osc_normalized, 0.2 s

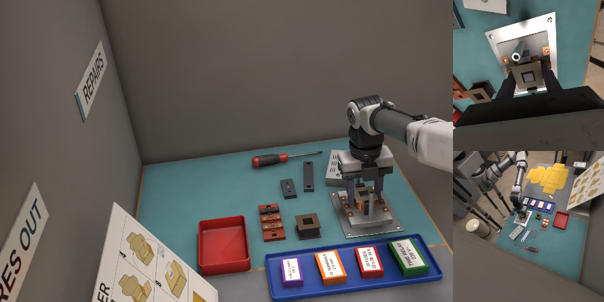R 565 -80 45, 0 0 -100, -100 0 0, 50. Base. Camera 846 821 785, 2 -85 -53, -99 6 -13

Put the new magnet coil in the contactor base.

[0.000, 0.000, 0.000, 0.000, 0.000, 0.000, -0.16, 0.000, 0.000, 0.000]
